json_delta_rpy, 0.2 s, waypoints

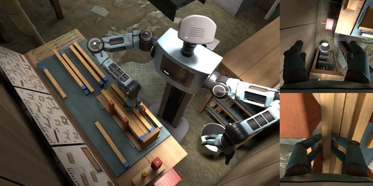R 312 -135 130, 0 0 -100, 98 -21 0, 19, tips 19 -16 130, 19 18 131, -19 18 131, -19 -17 131. L 332 381 372, 0 0 -100, -5 -100 0, 112, tips 19 66 131, 19 -66 131, -19 -66 131, -19 66 131. Base. Camera 821 243 1414, -42 -27 -87, -61 79 5

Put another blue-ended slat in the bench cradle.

{"right": {"position": {"x": -0.8, "y": -0.5, "z": -0.5}, "rotation": {"roll": 0.1, "pitch": 0.0, "yaw": 0.1}, "grip": 0.15, "thumb": {"thumb_x": 0.0, "thumb_y": -1.0, "thumb_z": 0.0}, "index": {"index_x": 0.0, "index_y": 1.1, "index_z": 0.0}, "middle": {"middle_x": 0.0, "middle_y": 1.1, "middle_z": 0.0}, "ring": {"ring_x": 0.0, "ring_y": -1.0, "ring_z": 0.0}}, "left": {"position": {"x": -0.1, "y": -0.3, "z": 0.1}, "index": {"index_x": 0.0, "index_y": -0.1, "index_z": -0.1}, "middle": {"middle_x": 0.0, "middle_y": -0.1, "middle_z": -0.1}, "ring": {"ring_x": 0.0, "ring_y": -0.1, "ring_z": 0.0}}, "base": {"forward": 0.0, "left": -0.1, "turn_left": 0.0}}
